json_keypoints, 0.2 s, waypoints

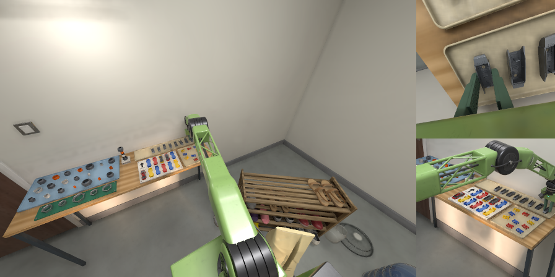R 1153 -217 9, 0 0 -100, 4 100 0, 25. Base. Camera 17 156 930, 71 -36 -61, -45 -89 0
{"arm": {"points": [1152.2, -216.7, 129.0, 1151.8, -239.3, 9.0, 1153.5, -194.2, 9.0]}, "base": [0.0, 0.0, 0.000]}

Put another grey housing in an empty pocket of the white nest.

{"arm": {"points": [1152.2, -216.7, 139.0, 1151.9, -237.3, 19.0, 1153.4, -196.2, 19.0]}}
